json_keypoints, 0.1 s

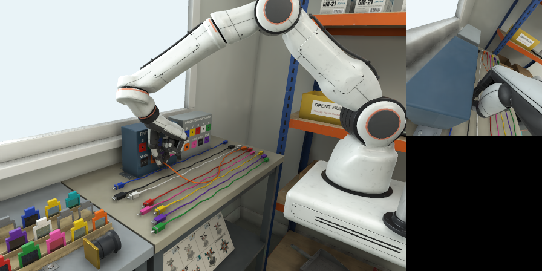R 623 171 59, 13 -2 -99, -21 -98 -1, 0, tips 20 56 176, 25 77 179, 9 64 89, -14 60 80, -31 59 73. Base. Camera 6 783 427, 56 -77 -30, -79 -60 6
{"arm": {"points": [607.8, 173.3, 177.6, 625.5, 180.8, 58.7, 621.2, 161.2, 58.5], "thumb": [19.7, 56.0, 176.0], "index": [25.0, 76.7, 179.3], "middle": [9.0, 64.1, 89.2], "ring": [-14.0, 59.7, 80.2], "little": [-31.1, 59.4, 72.6]}, "base": [0.0, 0.0, 0.000]}

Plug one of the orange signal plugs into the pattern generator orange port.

{"arm": {"points": [616.6, 174.1, 180.0, 635.5, 181.1, 61.2, 630.8, 161.3, 61.1], "thumb": [23.5, 79.5, 167.4], "index": [27.9, 48.5, 167.5], "middle": [9.1, 64.2, 89.0], "ring": [-15.1, 61.5, 79.2], "little": [-30.5, 59.4, 72.4]}, "base": [0.3, 0.1, 0.000]}
